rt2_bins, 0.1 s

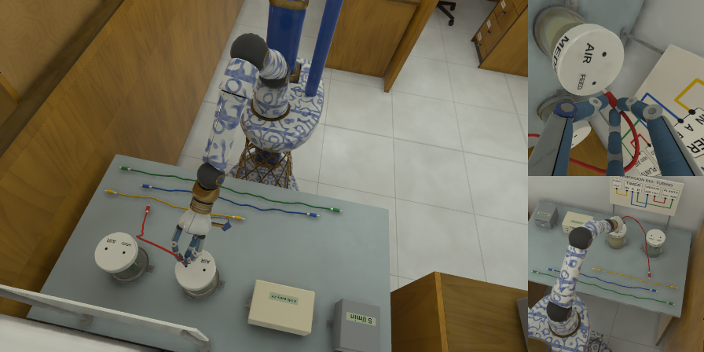R 727 -128 220, 73 -15 -67, 66 -10 74, 12, tips 0 -21 146, 10 4 147, -10 3 147. Base. Camera 951 82 1102, -52 -4 -85, -19 98 7

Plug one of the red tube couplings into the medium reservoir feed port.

0 127 128 125 124 128 128 255 128 128 128 128 128 128 128 128 128 128 128 128
